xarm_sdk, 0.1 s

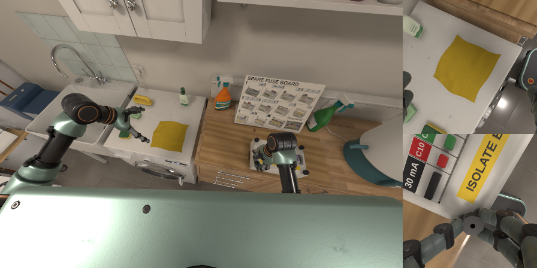R 333 -273 97, 0 0 -100, -94 -34 0, 14, tips 0 -15 145, 12 18 146, -12 15 146. L 439 271 257, 35 -32 -88, -92 -32 -25, 126, tips 0 75 145, 12 -74 147, -12 -74 147. Base. Camera 118 3 760, 49 1 -87, 3 -100 0
right.set_servo_cartesian([332.7, -272.9, 97.4, -180.0, 0.1, -70.4])
right.set_gripper_position(96)
right.move_thumb(0.0, -14.9, 145.2)
right.move_index(11.5, 17.9, 146.3)
right.move_middle(-11.5, 15.1, 145.9)
left.set_servo_cartesian([438.6, 270.8, 257.1, -164.3, -24.0, -77.5])
left.set_gripper_position(850)
left.move_thumb(0.0, 75.1, 145.5)
left.move_index(11.5, -74.1, 146.5)
left.move_middle(-11.5, -74.1, 146.5)
base.move(0.0, 0.0, 0.0)

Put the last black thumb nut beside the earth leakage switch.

right.set_servo_cartesian([331.5, -274.3, 98.2, -179.6, 0.0, -68.1])
right.set_gripper_position(3)
right.move_thumb(0.0, -13.9, 144.7)
right.move_index(11.5, 17.4, 145.8)
right.move_middle(-11.5, 14.7, 145.5)
left.set_servo_cartesian([438.4, 270.4, 257.2, -164.3, -24.0, -77.4])
base.move(-0.1, 0.0, 0.0)
